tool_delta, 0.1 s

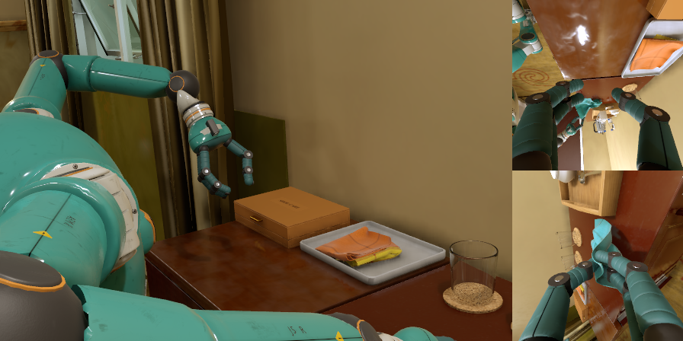R 190 412 564, 60 56 57, -40 83 -39, 0, tips 0 -5 146, 12 5 147, -12 4 147. L -66 327 1128, 42 81 -41, 84 -17 52, 40, tips 0 29 146, 12 -28 147, -12 -28 147. Base. Camera 520, -2 26 97, 100 7 0

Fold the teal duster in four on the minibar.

R498468493492502502500t500518491i500487494m500486493 L500500500500500500501t500500500i500500500m500500500 B500500500
